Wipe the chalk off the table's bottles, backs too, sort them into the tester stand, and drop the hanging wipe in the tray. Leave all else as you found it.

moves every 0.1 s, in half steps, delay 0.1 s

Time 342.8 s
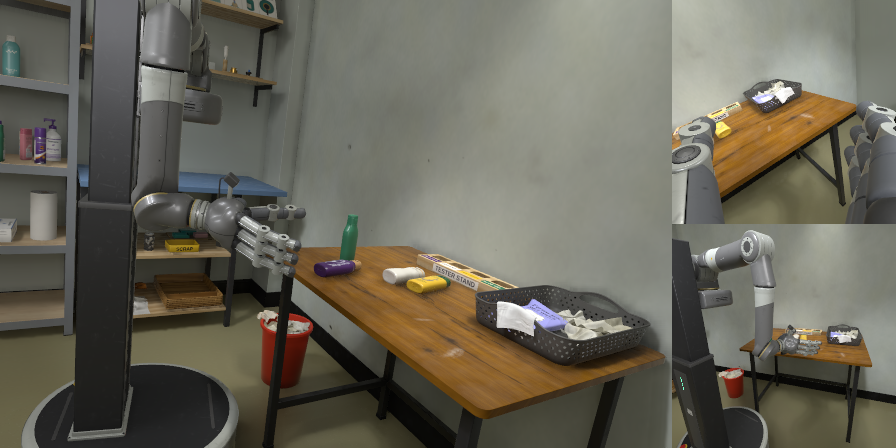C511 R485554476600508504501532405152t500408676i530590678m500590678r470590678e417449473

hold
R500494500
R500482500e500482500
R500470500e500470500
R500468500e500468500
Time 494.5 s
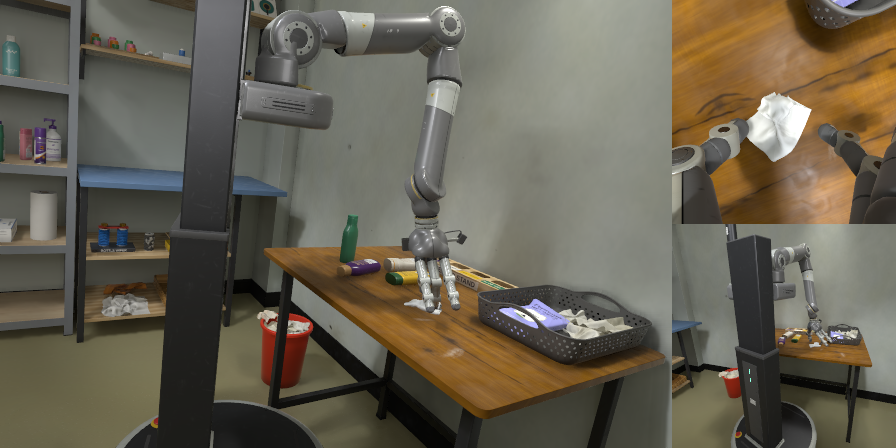C511 R574593527521598501506499400081t500447676i530624657m500551678r470625657e558430552

R496468506498488500500
R489462509496474502500
R485460515492456503500e476464530
R481464517490440505500e473470540
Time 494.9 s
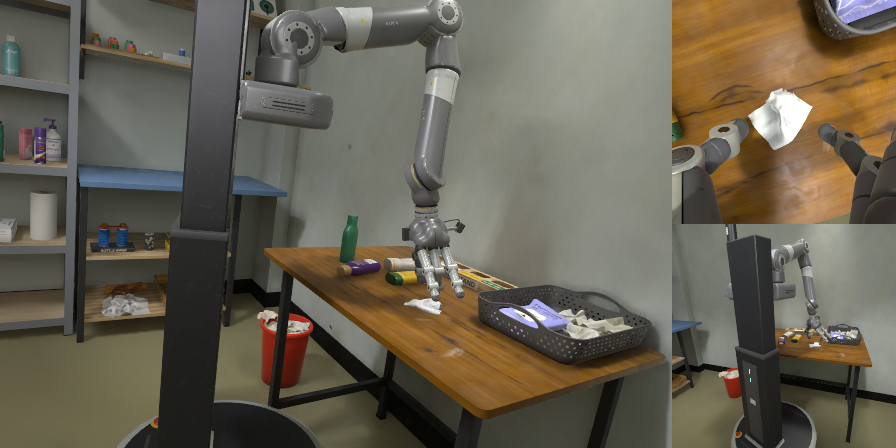C511 R573585529520598501520497402081t500447676i530624658m500551678r470625657e555423553

R478470522487424507500e473474538
R478476524489416511500e476478530
R474482524491414513500
R474484524493414516500
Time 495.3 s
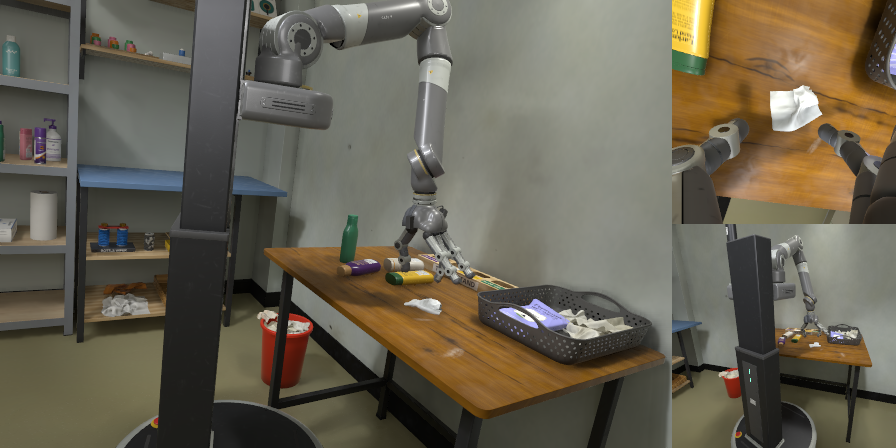C511 R568579534512599503572493431081t500447676i530624658m500551678r470625657e549417561

R472486526497414516500e490484505
R474488526501414516500e489494513
R472492528505414516500e488498521
R470492530509416515500e488502523
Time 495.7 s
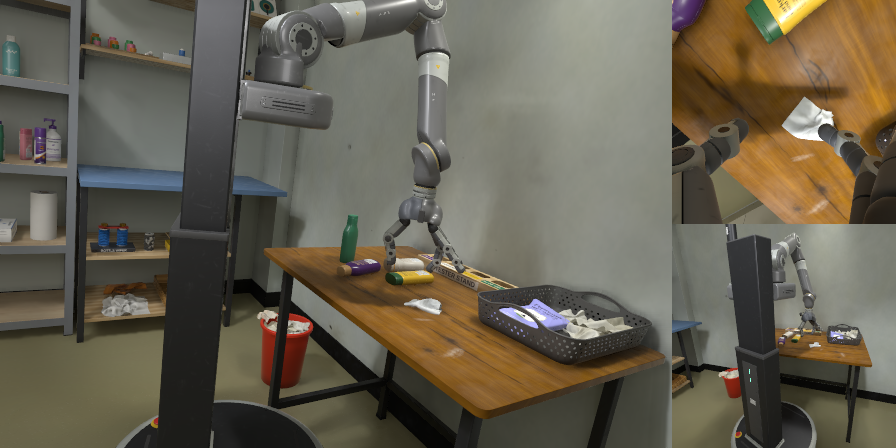C511 R562576539500600505599501484081t500447676i530624658m500551678r470625657e546414564

R468494530513414511500e488502521
R468494530516414507500
R468494530518414505500
R468496532520416501500
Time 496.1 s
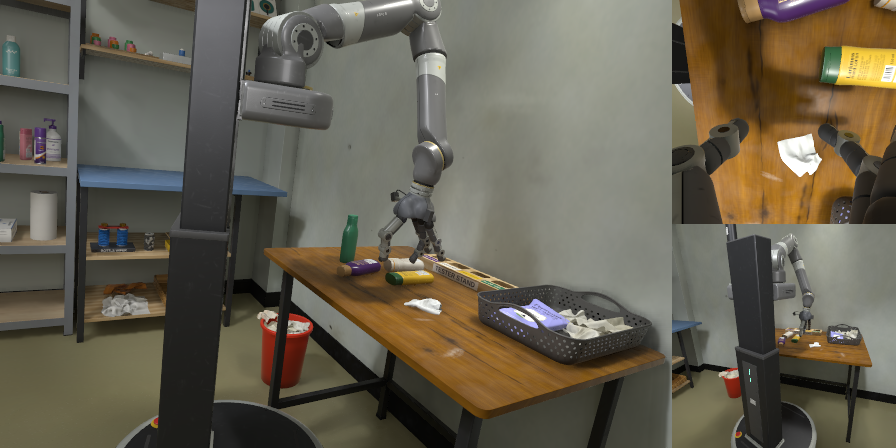C511 R554574547486599510582506557081t500447676i530624658m500551678r470625657e544414569

R468498532520420495500
R466498532519424489500
R468498528517432487500e480498527
R470500526515436485500e463512561
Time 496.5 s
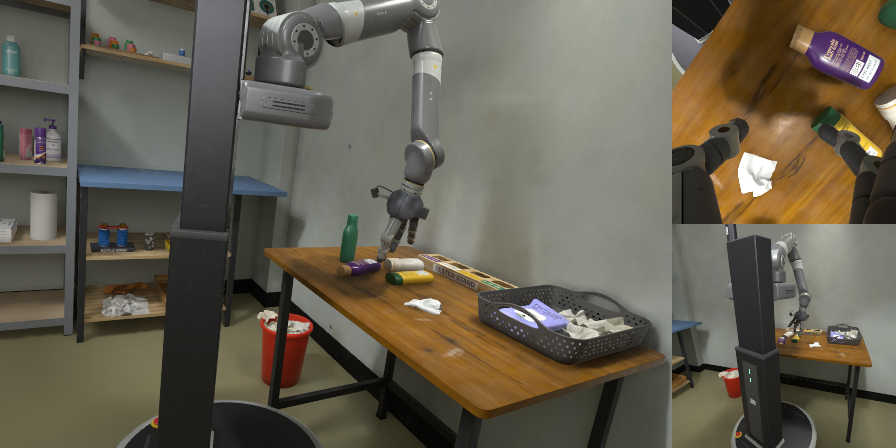C511 R548574553483598514540494591081t500447676i530624658m500551678r470625657e542412569

R472502528513438481500e446524584
R470502528512438477500e426536601
R470502528512436473500e419538596
R468504532510438467500e420536580
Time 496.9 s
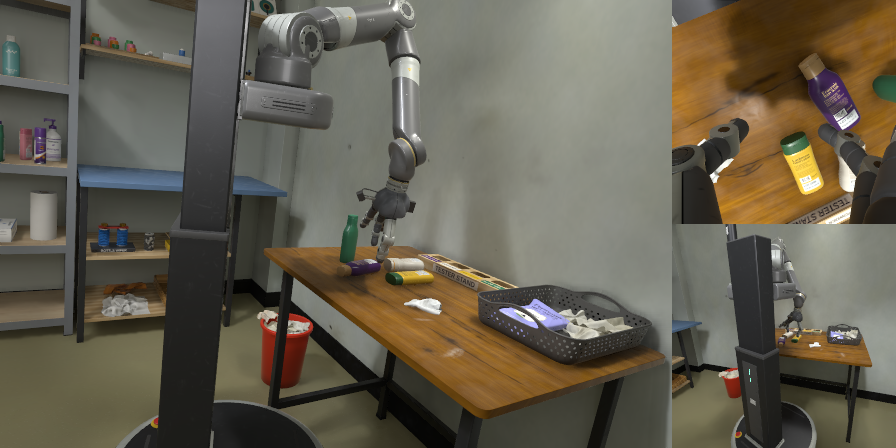C511 R540574560491598518484481597081t500447676i530624658m500551678r470625657e531417586

R466508532507442464500e416540572
R464512531505450464500e413544570
R463516535507462464500e411554564
R463520537507470464500
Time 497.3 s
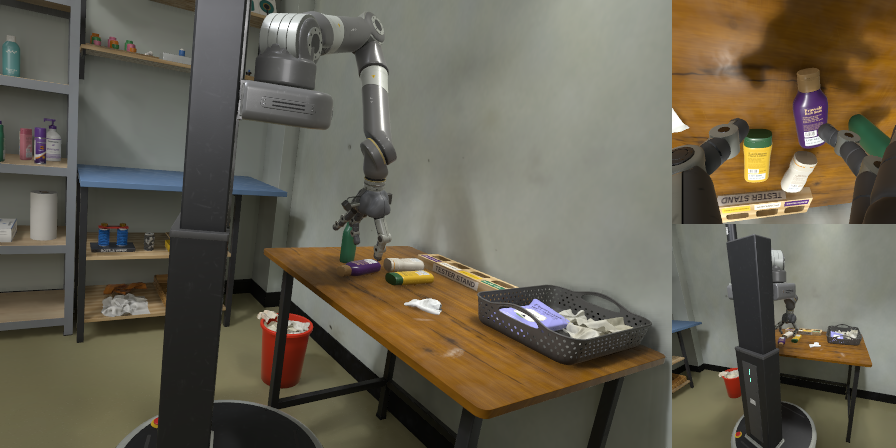C511 R534576567506598521445485582081t500447676i530624658m500551678r470625657e512426603

R463528539507478464500
R463534541508486469500
R472532532508492478500
R484528521505498488500
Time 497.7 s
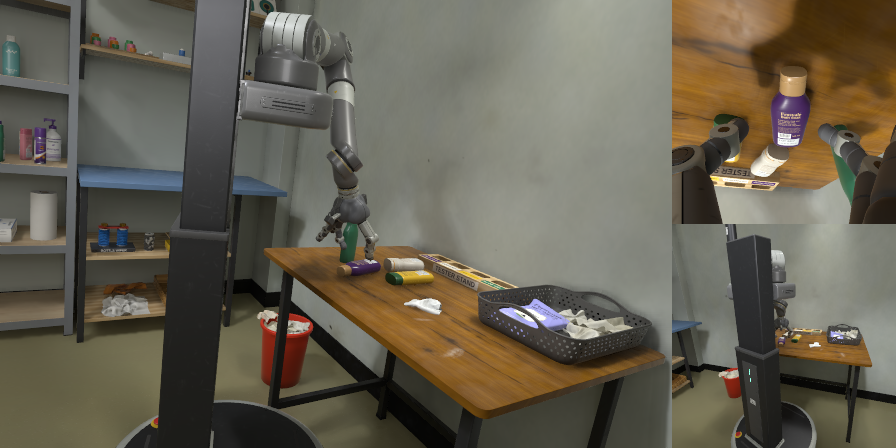C511 R527581576526592529429498570081t500447676i530624658m500551678r470625657e492439614

R493516510504500494500
R498506504
hold
hold
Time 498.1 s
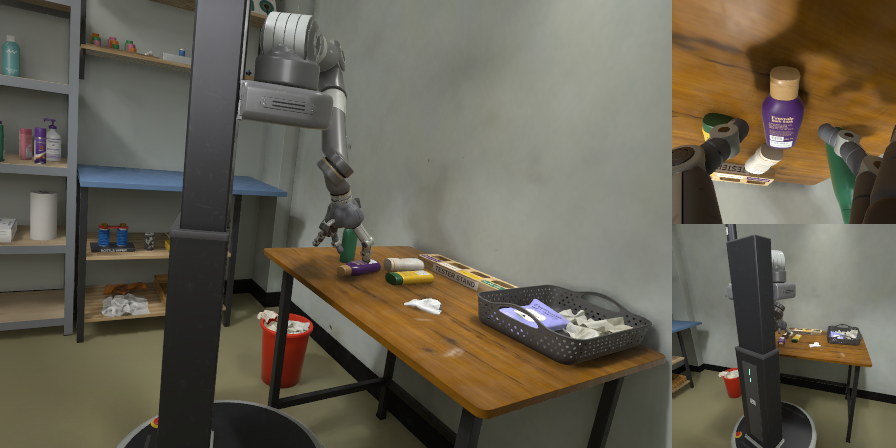C511 R525585579531590531428501569081t500447676i530624658m500551678r470625657e487445616

R502508502
R506516506
R511528511
R515536513
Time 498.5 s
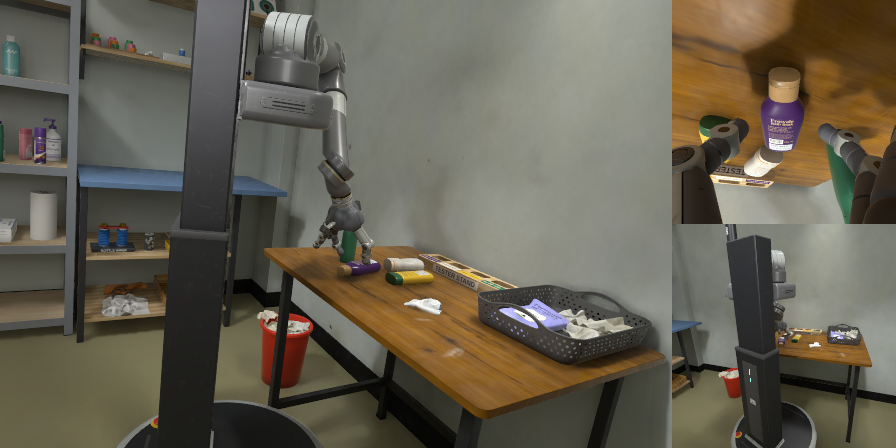C511 R526587580531590531428500569081t500447676i530624658m500551678r470625657e488447616

R515538513
R513536513
R509528511e496522502
R506516504
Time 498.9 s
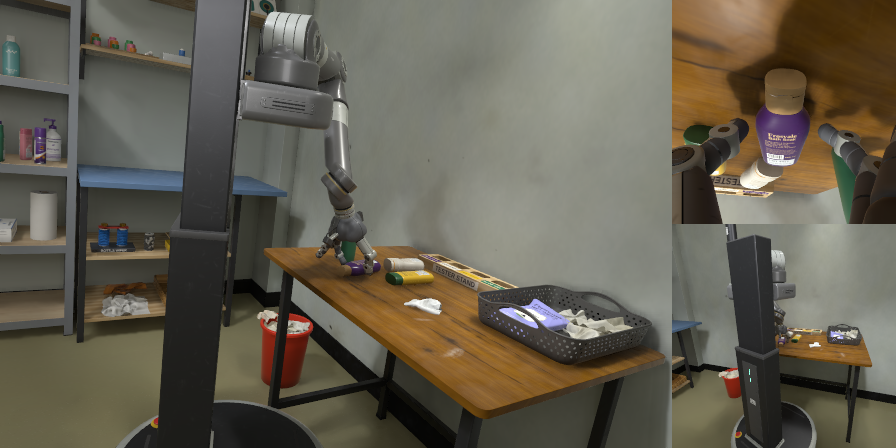C511 R529595582530590532428500569081t500447676i530624658m500551678r470625657e489453616

R502506502
hold
R500500500
hold
Rt500504500m500496500
Rt500505500m500495500
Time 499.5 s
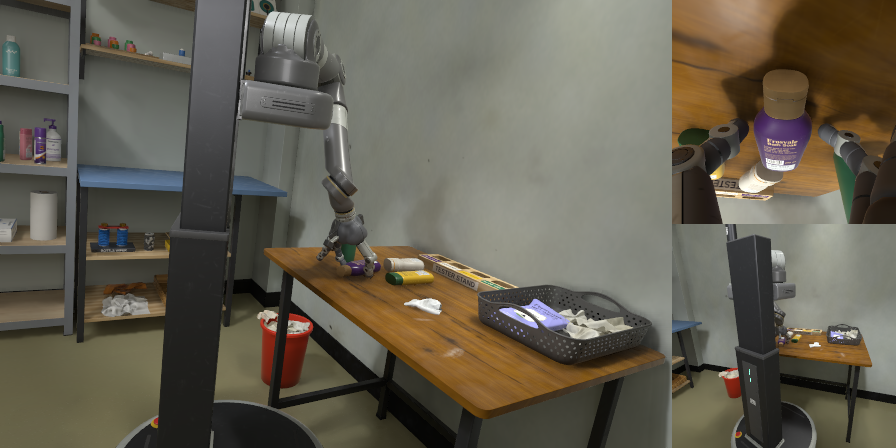C511 R529597583530590532428500569081t500447676i530624658m500551678r470625657e489455616

hold
Rt500505500m500495500
Rt500505500m500495500
Rt500505500m500495500
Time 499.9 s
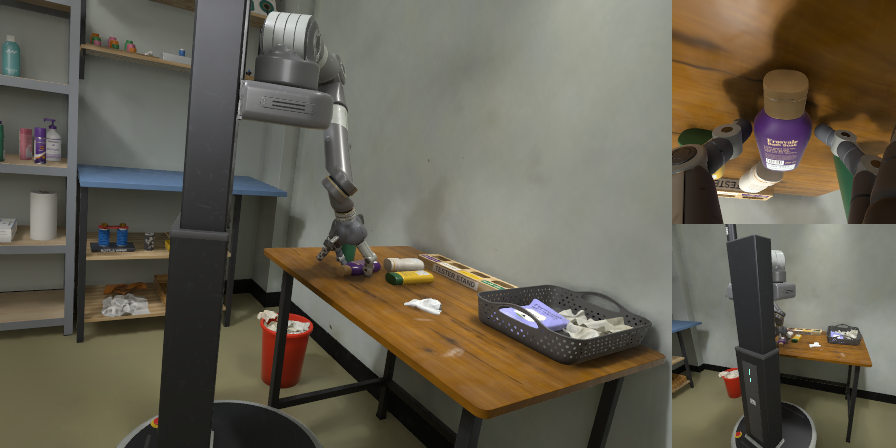C511 R529597583530590532428500569073t500450676i530624658m500547678r470625657e489455616

Rt500505500m500495500
Rt500505500m500495500
Rt500505500m500495500
Rt500503499i500500499m500495499
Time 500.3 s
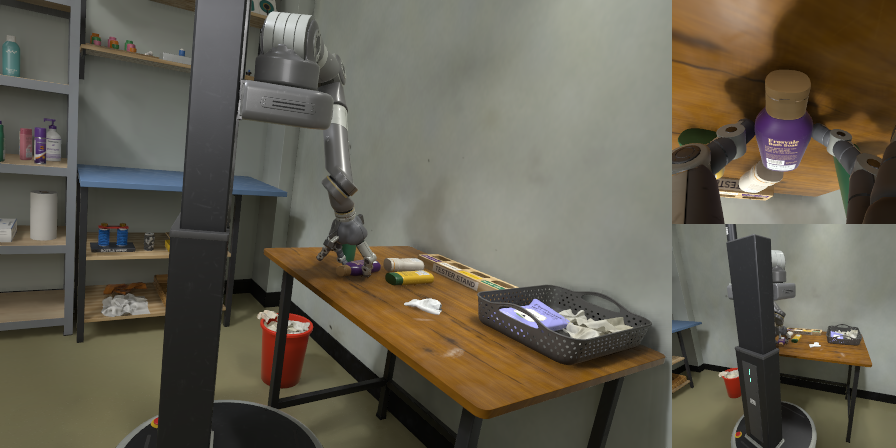C511 R529597583530590532428500569061t500456676i530624658m500541678r470625657e489455616

Rt500510498i500498502m500484496r500496504
Rt500517496i500494505m500473492r500493506
R500498498t500520495i500493506m500470491r500493506
R505486492t500521495i500491507m500470492r500492506
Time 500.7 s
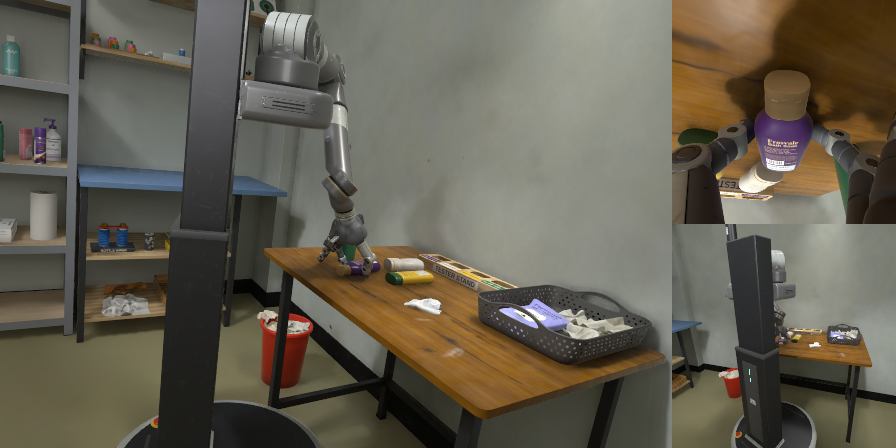C511 R529597583530590532428500569057t500457676i530619662m500538677r470620661e489455616

R509472487500502500500i500492506r500492506
R521452484500504502500i500494505r500492506
R533432484502508504500i500495503r500492505
R547420491507522509500r500492505
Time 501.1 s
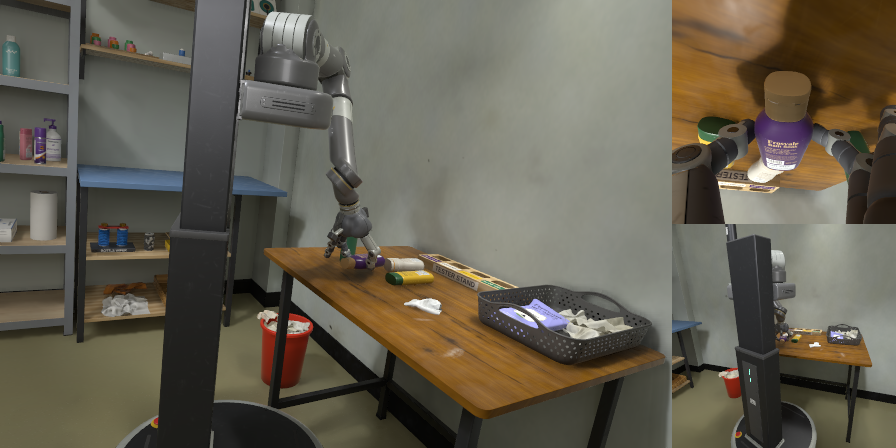C511 R532591581531590531429500570057t500458676i530611668m500538677r470612667e492450615

R558418502513540513500r500493504e561390462
R565424519519558519500r500492504e566378447
R566434531522572526500e571376429
R565444539524580528500r500494503
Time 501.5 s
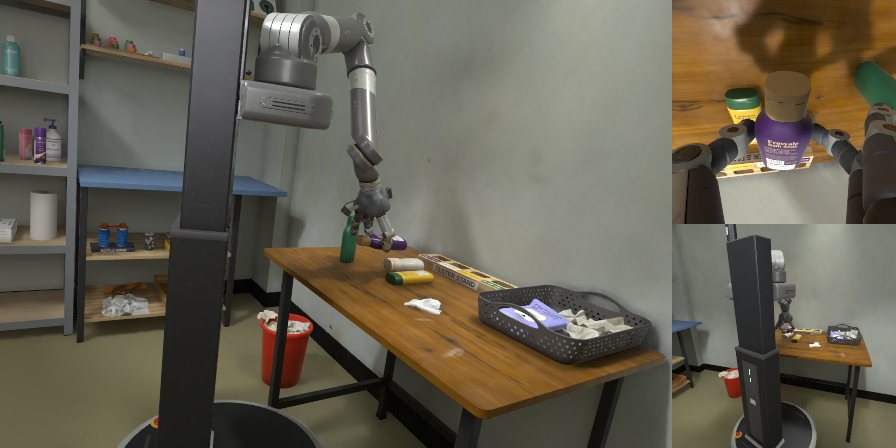C511 R544574581530590531453486587057t500458676i530602674m500538677r470603672e505426607

R565454541526584528500r500494503
R563460547530584524500
R561466549533582520500
R559474548537580517500
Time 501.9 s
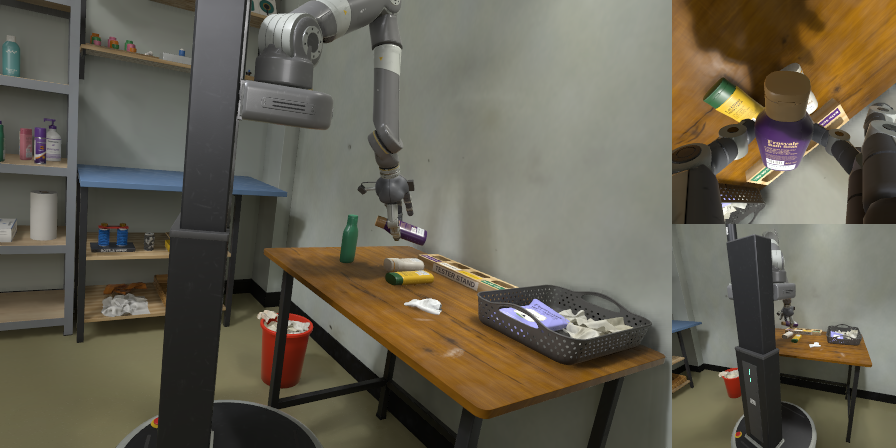C511 R558563591531590530518464591057t500458676i530602674m500538677r470596676e519405589

R557480548539578513500
R555486548543576511500e532506476
R554490550548574508500
R552496550552570506500
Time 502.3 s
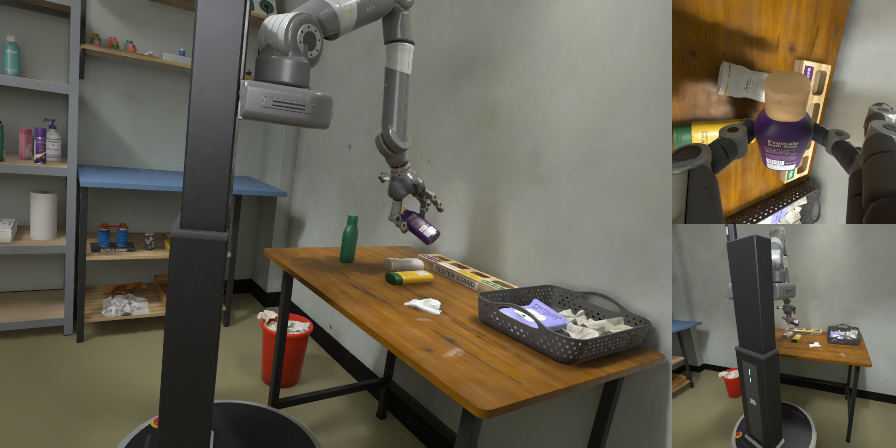C511 R571558602541585534569447549057t500458676i530602674m500538677r470595676e527402580

R551500548556568506500
R551502548558564506500
R550506550562560507500
R550512552566556507500e558572472
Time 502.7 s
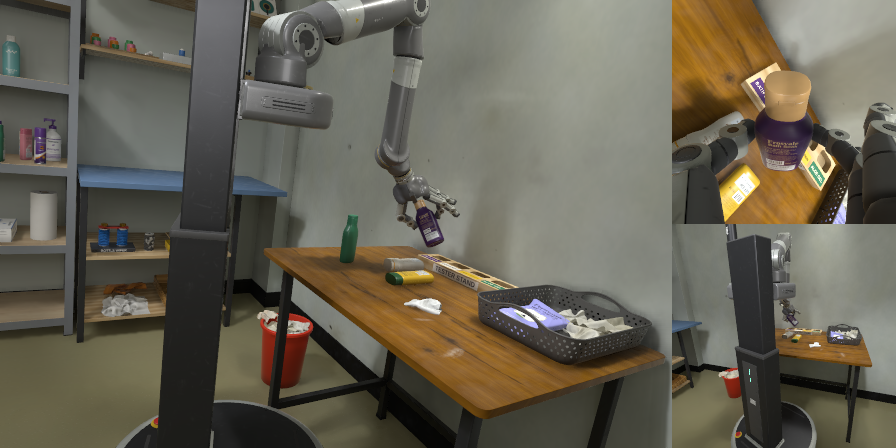C511 R584558613557572540582445483057t500458676i530602674m500538677r470595676e537410575

R550516550566554509500e556584470
R552522554566548509500e554596470
R556528556562542507500
R554534554550532506500
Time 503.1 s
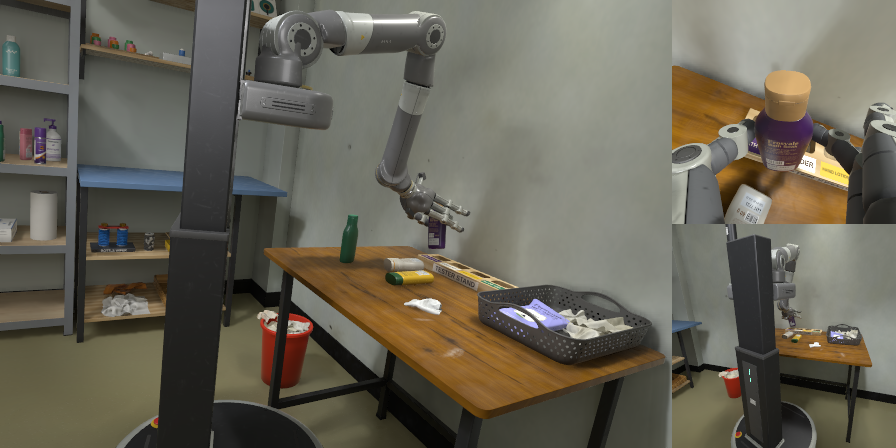C511 R596561625571555544565473429057t500458676i530602674m500538677r470595676e549427568

R547534548538522505500
R534528535522510502500
R520520522508502499500
R509510513502500498500
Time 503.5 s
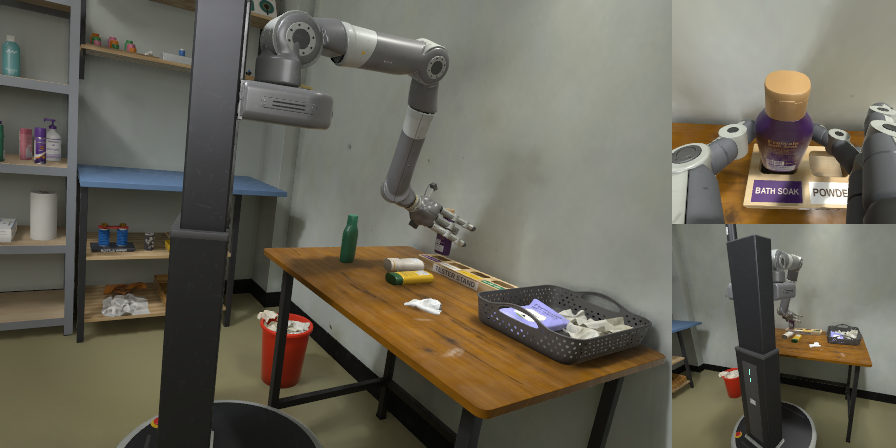C511 R608568635578544545550499413057t500458676i530602674m500538677r470595676e554445566

R500504504
R498500500500498500500
hold
R498500500
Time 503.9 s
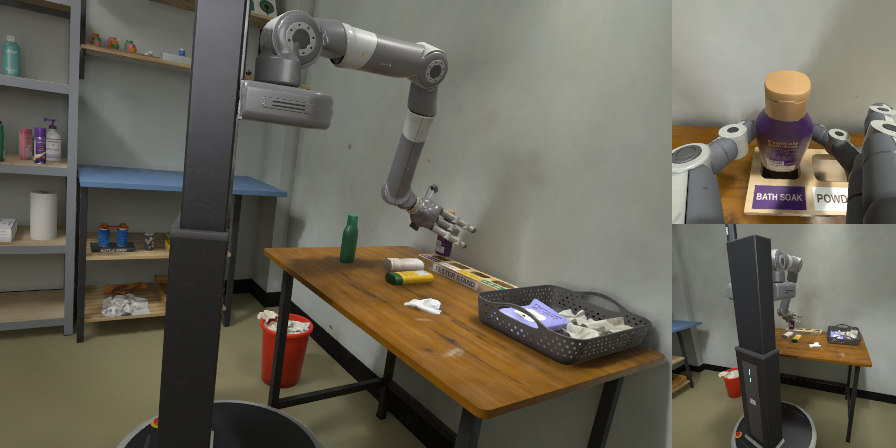C511 R609569636578544545550500414057t500458676i530602674m500538677r470595676e554447566

hold
hold
R500502500
R498506500498498502500
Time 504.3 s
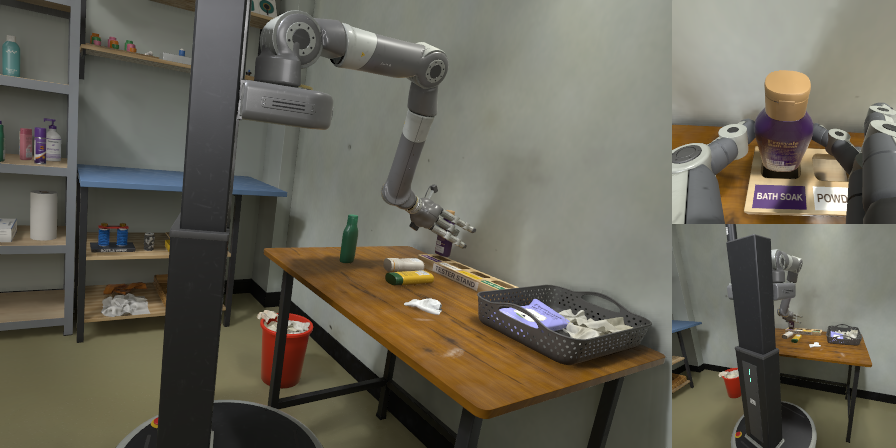C511 R608569636578544545550500414057t500458676i530602674m500538677r470595676e554447566

R498508502
R498508502
R498510500
R500512498
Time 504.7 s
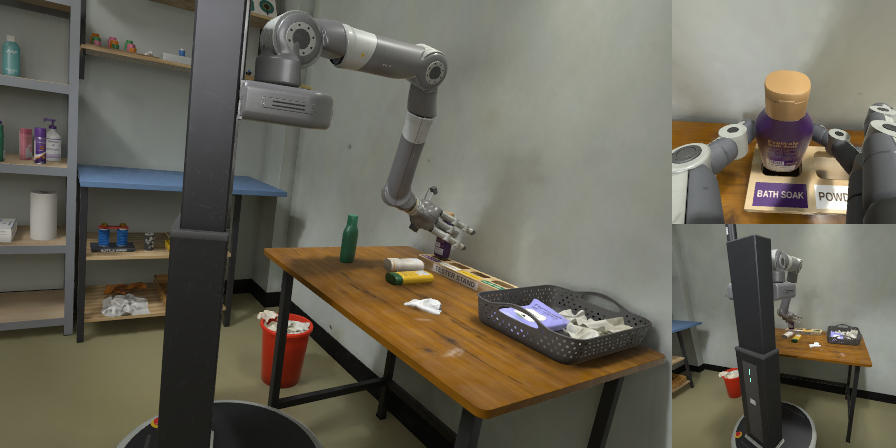C511 R608571636577545545551499414057t500458676i530602674m500538677r470595676e554448567

R500510498
R500510500
R500510500
R500510500
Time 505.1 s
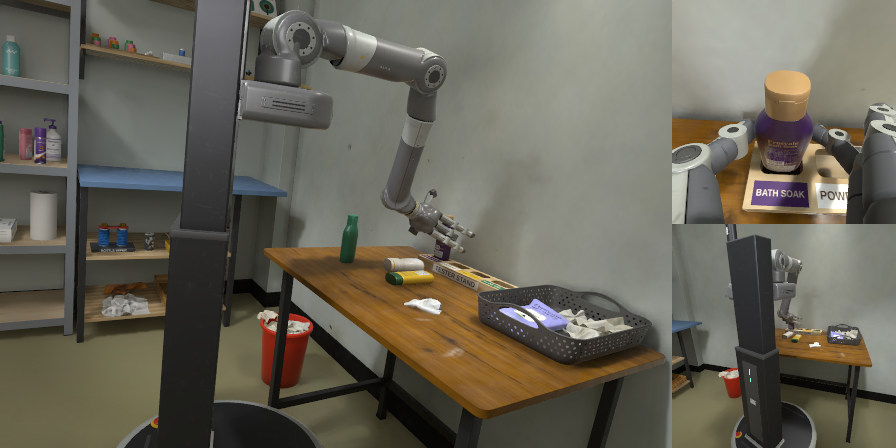C511 R608574636577545545551499414057t500458676i530602674m500538677r470595676e554451567

R500510500
R500510498
R500510498
R500510500
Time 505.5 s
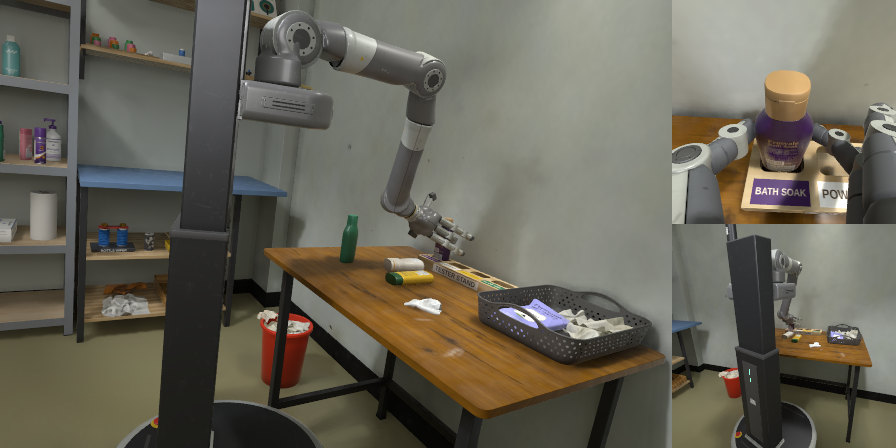C511 R608576636577545545551499414057t500458676i530602674m500538677r470595676e554453567

R498510500
R498510498
R500510498
hold
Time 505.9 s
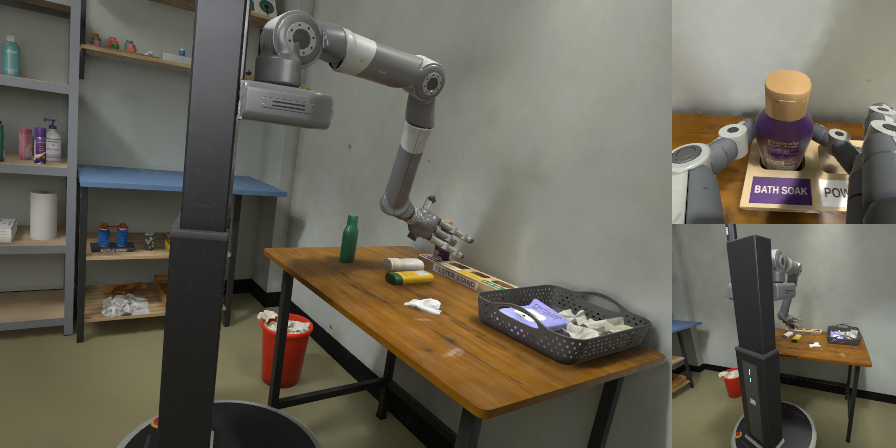C511 R608578636577545546551499414057t500458675i530602674m500538677r470595676e554456567

hold
hold
hold
hold
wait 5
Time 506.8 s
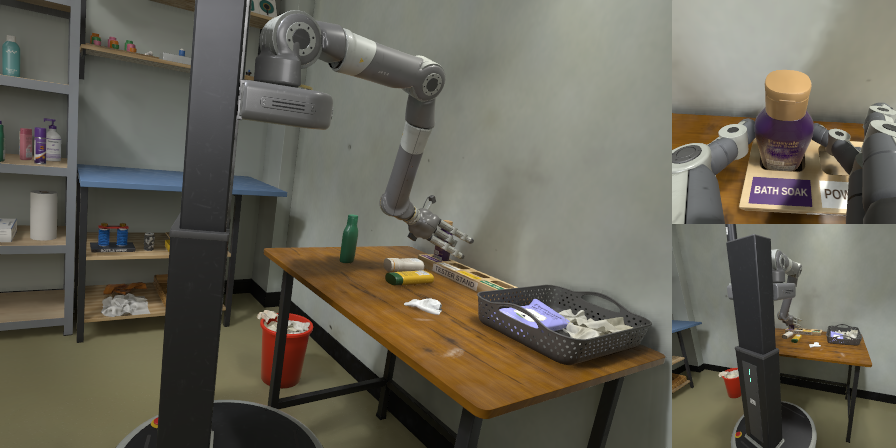C511 R608578636577545546551500414057t500458675i530602674m500538677r470595676e554456567

hold
R500500500500500500500
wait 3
R500500500
hold
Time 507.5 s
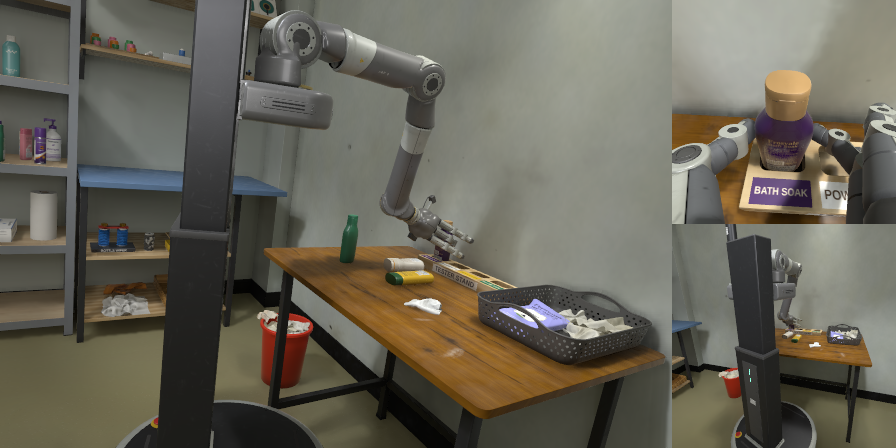C511 R608578636577545546551500414057t500458675i530602674m500538677r470595676e554456567

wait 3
R500502500t500512498i500504498m500483497
R500504500t500501500i500501500m500498500
R500506500t500499500m500501500
Rt500497500m500502500
Rt500496500m500503500
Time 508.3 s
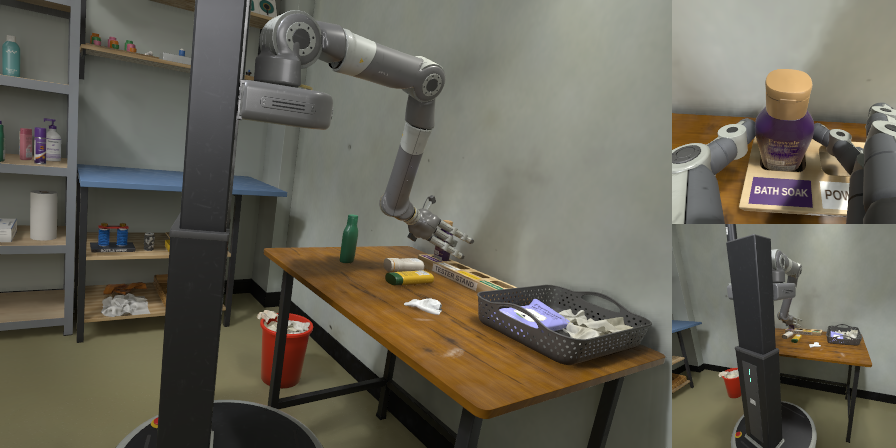C511 R608579636577545546551500414060t500457676i530602674m500541678r470595676e554456567

hold
Rt500498500i500506497m500503500r500505497
Ri500513491r500516491
Ri500517488r500519489
R498500500i500512492r500519488
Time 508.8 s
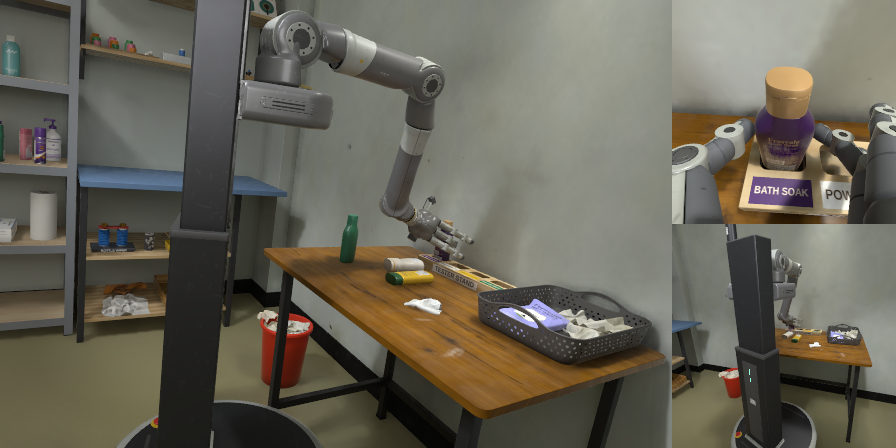C511 R608579636577545546551500414066t500454676i530605672m500544678r470600674e554457567

R496498498i500512490r500514490
R492496495i500508493r500511492
R487490491i500505496
R475484484i500508493r500503497
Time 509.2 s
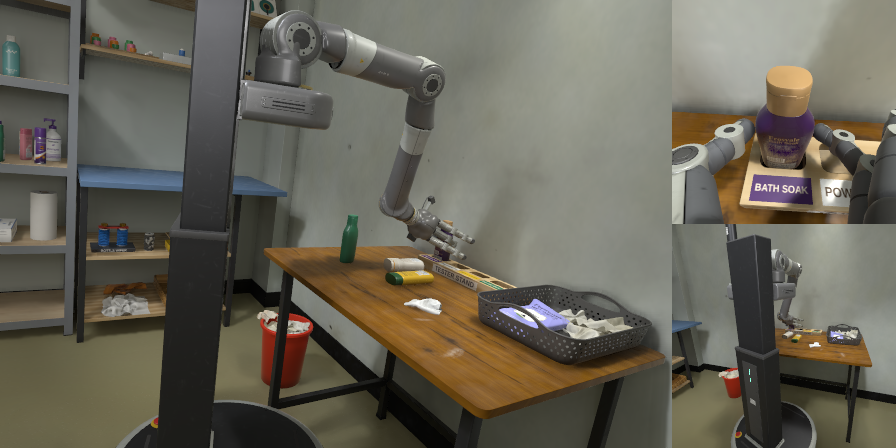C511 R607579636577545546551499414067t500454676i530618663m500544678r470621660e554456567

R462474477496498500500i500505496r500501499
R452464470490494497500i500503497r500503497
R450456468479488490500r500505496
R450458468463480485500
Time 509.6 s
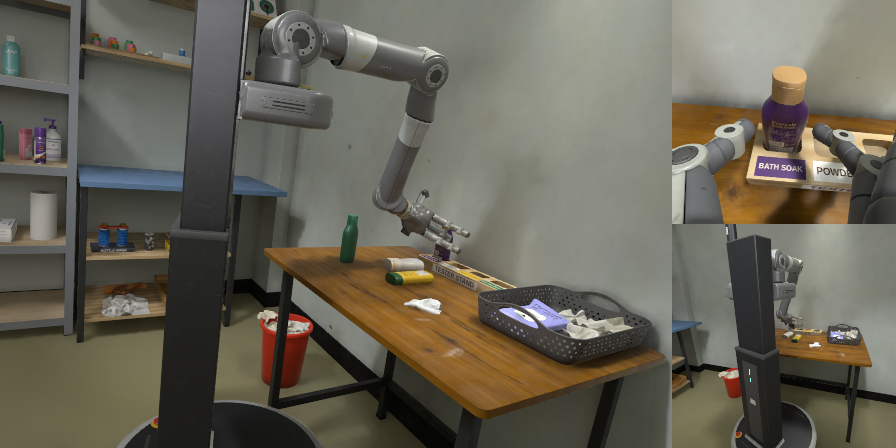C511 R599573631576546546553496415067t500454676i530624658m500544678r470622660e555449565

R452462472447470482500r500503497
R456472475433462479500r500500499
R460482477426456476500
R462492477426452476500e427440571
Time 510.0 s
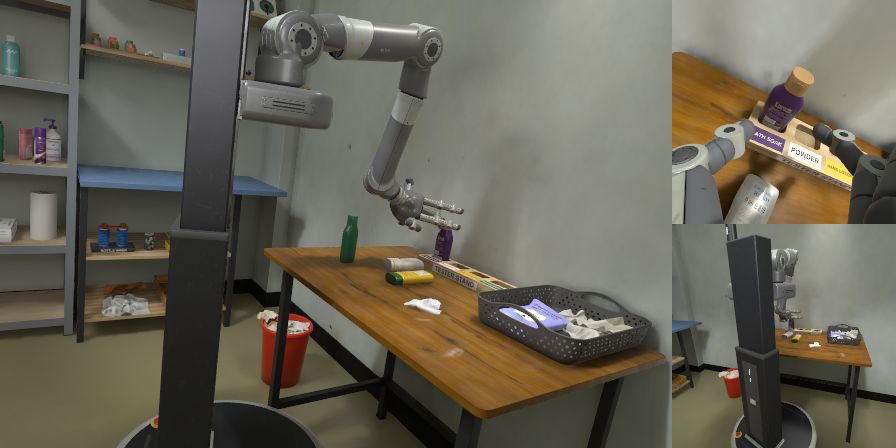C511 R590566625573552544565465432067t500454676i530625657m500544678r470625657e548432573

R462498477425450478500r500501500e425450567
R462502477425448480500e425462561
R464506475429446483500e424468557
R464510475431442485500e424478553
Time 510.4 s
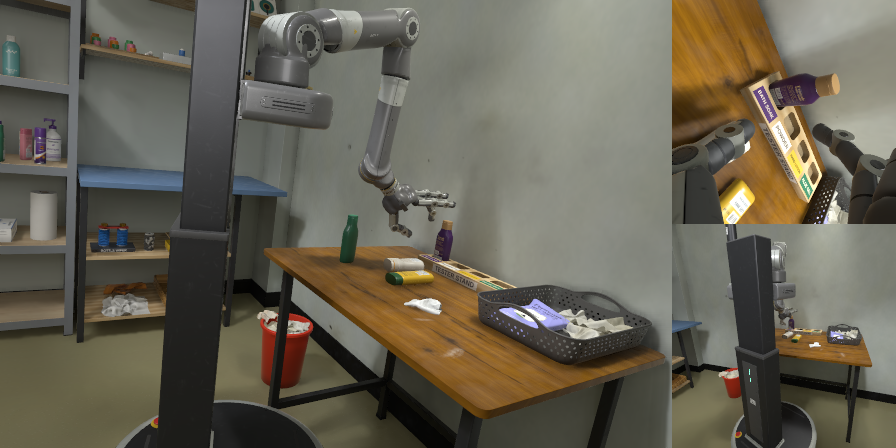C511 R580564620568563539571430490067t500454676i530625657m500544678r470626656e532421587

R464514477433440485500e424486551
R464518477435438487500e426494549
R465520479437436489500e429500545
R467524480437434489500e433508541
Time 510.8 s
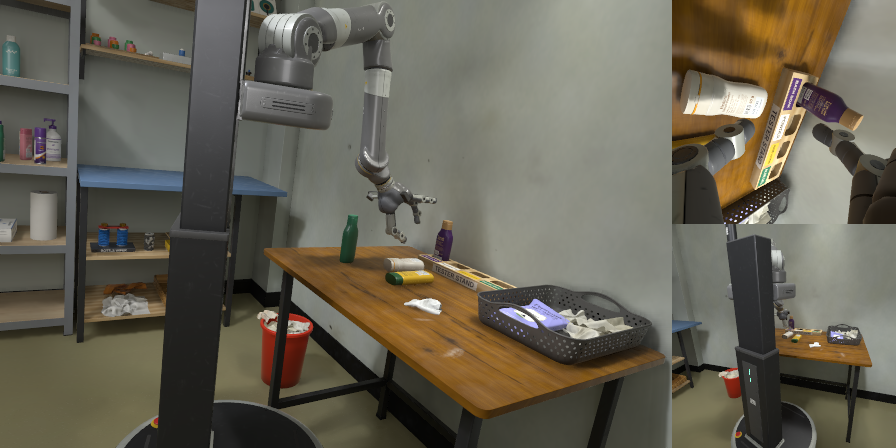C511 R572567614559574532550435557067t500454676i530625657m500544678r470625657e516418598

R471530480440434492500e439518538
R473536482444432496500e447526532
R479540484450436498500
R485542489458446501500
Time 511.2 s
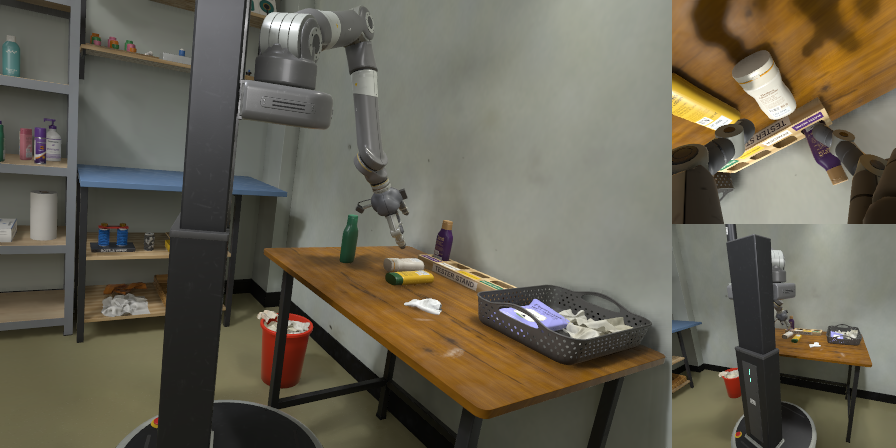C511 R564575609549584523498475597067t500454676i530625657m500544678r470625657e503422606

R490540493470460502500
R494534494482478503500
R498522496490490503500
R500508500496496502500
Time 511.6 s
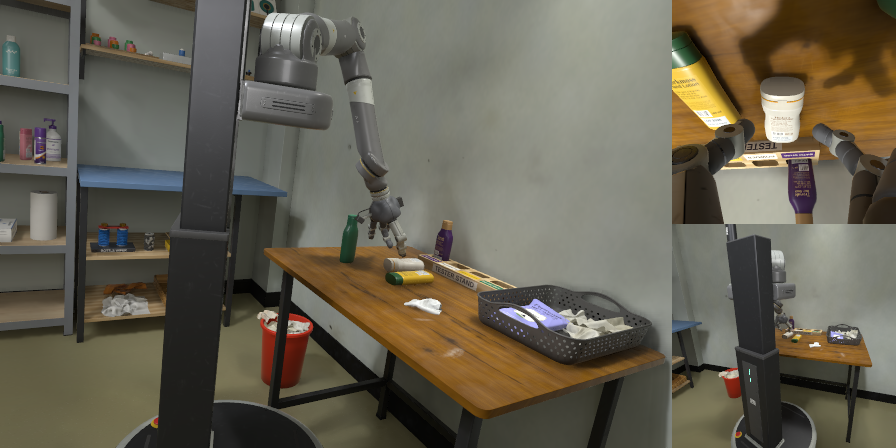C511 R562584607542589516467499594067t500454676i530625657m500544678r470625657e500429610

hold
hold
R504508500t500498500m500502500
R508518503
